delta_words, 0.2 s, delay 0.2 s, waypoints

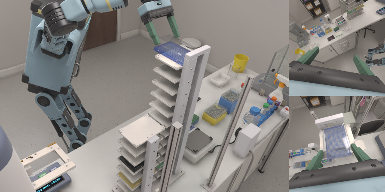R 107 385 835, 45 75 -48, -72 -1 -69, 88. L -53 519 1685, 46 63 -62, -88 44 -20, 110. Camera 1022, 5 60 80, 100 -8 0

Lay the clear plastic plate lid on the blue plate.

R right 1 down 1 near 2 tipaway 0 close 18 L right 0
